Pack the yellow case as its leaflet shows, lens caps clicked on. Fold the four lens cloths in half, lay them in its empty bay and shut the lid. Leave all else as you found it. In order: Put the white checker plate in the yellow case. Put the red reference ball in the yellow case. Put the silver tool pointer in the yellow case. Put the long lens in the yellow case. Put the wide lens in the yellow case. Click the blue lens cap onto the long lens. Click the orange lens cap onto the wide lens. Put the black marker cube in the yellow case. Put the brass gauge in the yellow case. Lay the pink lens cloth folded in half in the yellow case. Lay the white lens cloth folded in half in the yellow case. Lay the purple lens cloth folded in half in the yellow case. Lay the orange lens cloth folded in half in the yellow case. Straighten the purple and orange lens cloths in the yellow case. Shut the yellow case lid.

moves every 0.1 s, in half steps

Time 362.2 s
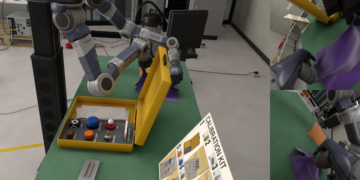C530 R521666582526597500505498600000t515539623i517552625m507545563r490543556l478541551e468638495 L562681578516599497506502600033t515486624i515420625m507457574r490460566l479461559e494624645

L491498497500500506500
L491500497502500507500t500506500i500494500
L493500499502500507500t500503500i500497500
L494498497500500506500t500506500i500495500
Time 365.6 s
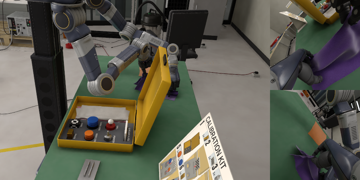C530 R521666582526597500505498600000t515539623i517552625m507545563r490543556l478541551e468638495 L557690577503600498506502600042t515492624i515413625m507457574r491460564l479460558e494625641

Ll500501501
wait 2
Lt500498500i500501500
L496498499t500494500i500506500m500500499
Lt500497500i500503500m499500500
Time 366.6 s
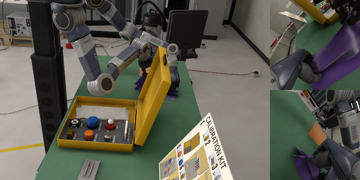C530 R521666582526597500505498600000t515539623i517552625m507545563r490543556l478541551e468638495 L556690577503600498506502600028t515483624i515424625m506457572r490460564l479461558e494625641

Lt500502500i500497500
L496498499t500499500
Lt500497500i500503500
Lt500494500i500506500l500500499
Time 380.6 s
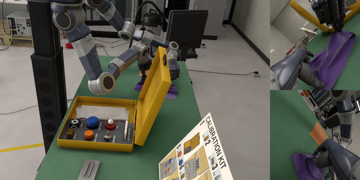C530 R521672588526597500505498600000t515539623i517552625m507545563r490543556l478541551e469639498 L559686594501593463506537593067t515508623i515397624m507456574r490460566l479461560e492625645

R499498501 L497500503500500497500t501496501
R499498504 L496500504
R499498507 L496500507501500499500
R499496507 L497500509503500497500t501500500
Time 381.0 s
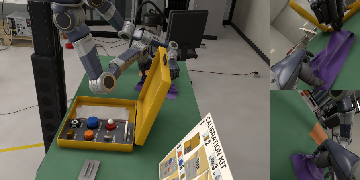C530 R521672589526597500505498600000t515539623i517552625m507545563r490543556l478541551e470638498 L559686595502593464507536593062t516504624i515397624m507456574r490460566l479461560e491625645

R499496507 L497500509503500497500t500502500
R499496507 L497500509503500497500
R499496507 L496500510503500497500
R500496508 L496500510503500497500
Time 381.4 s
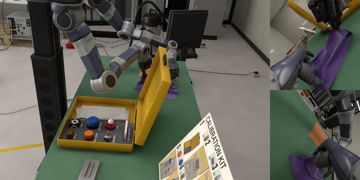C530 R521672591526597500505498600000t515539623i517552625m507545563r490543556l478541551e472638499 L559686597504594466507534594062t516504624i515397624m507456574r490460566l479461560e490626647

R500498508 L497500511503500497500
R499498507 L499500510503500497500
R499496507 L497500509503500497500
R499496507 L496500507501500496500
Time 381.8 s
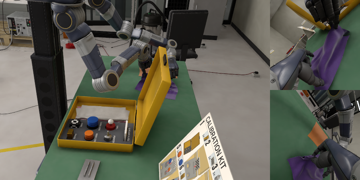C530 R522671593526597500505498600000t515539623i517552625m507545563r490543556l478541551e473637501 L559686600506594468508532594062t516504624i515397624m507456574r490460566l479461560e489626648

R499498504 L496500507501500496500
R497498503 L497500506
R499498501 L497500503
Lt501503499
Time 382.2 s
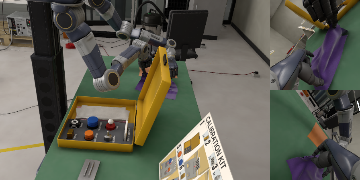C530 R522671594526597500505498600000t515539623i517552625m507545563r490543556l478541551e474637501 L559687601508594468509531595061t515503625i515397624m507456574r490460566l479461560e488626648

hold
hold
Lt501503500
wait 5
Lt502503499
hold
L499498499
L499496499
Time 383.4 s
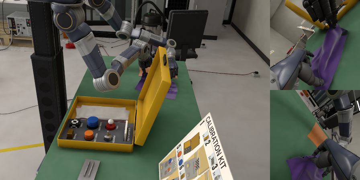C530 R522671594526597500505498600000t515539623i517552625m507545563r490543556l478541551e474637501 L559687601508594468509531595061t516503624i515397624m507456574r490460566l479461560e488626648

L499490499t501501501i500502501
L501484496t500500501
L503482491504500498500t498500501i500503501
L502486486511500500500t498501500
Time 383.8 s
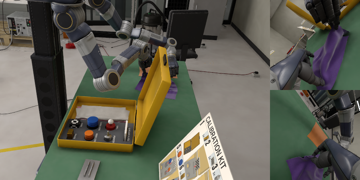C530 R522671594526597500505498600000t515539623i517552625m507545563r490543556l478541551e474637501 L560685601508595468509531595062t517504625i515399625m507456574r490460566l479461560e488626649

L504492482514498500500t498500500i500502501
L505498477517498500500t499492501i500508502m500500499r500500499l500500499
L506500476518498498500t500497500i500504500m500500501r500500501l501500500e514490500
L506500476518498498500t500499500i500502500m500500501r500500501
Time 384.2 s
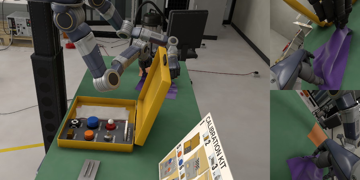C530 R522671594526597500505498600000t515539623i517552625m507545563r490543556l478541551e474637501 L561684597509598482508518598054t515500625i515406627m507457573r490460565l479461559e489625649

L506500476517498500500t500491501i500509501m500500498r500500498l500500498
L506500476517498500500t500499499i500501499m499500500r499500500l499500500
L504504479516498498500r500500501l500500501
L504508482513498498500t500503499i500497499r500500501
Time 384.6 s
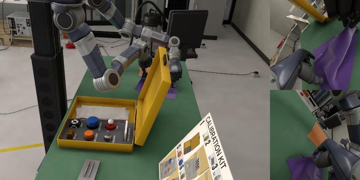C530 R522671594526597500505498600000t515539623i517552625m507545563r490543556l478541551e474637501 L563685593510599494506505600051t515498625i515408626m506457574r490460566l478461559e492623648

L502512486508500497500t500495500i500505500m500500499r500500499l501500500
L500518494504500498500t500499500i500501500m501500500r500499500
L497518497t500496500i500503500
L499512499t500503500i500497500m500500501r500500501
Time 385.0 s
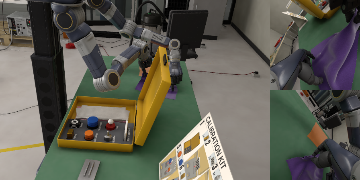C530 R522671594526597500505498600000t515539623i517552625m507545563r490543556l478541551e474637501 L564688591510599498506501600048t515496625i515410626m506457574r490459566l479461559e494623645

L499506499
L497504500
L496506499
L496506499
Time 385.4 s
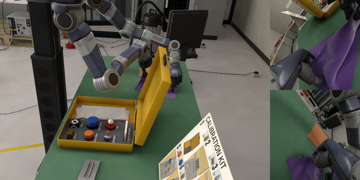C530 R522671594526597500505498600000t515539623i517552625m507545563r490543556l478541551e474637501 L564690591510599498506501600052t515499625i515408626m506457574r490460566l479461559e494624645

L499504499
Lt500498500i500502500r500500499
Lt500490501i500509501m500500497r500500497l500499498
Lt501483500i501516500l500500497
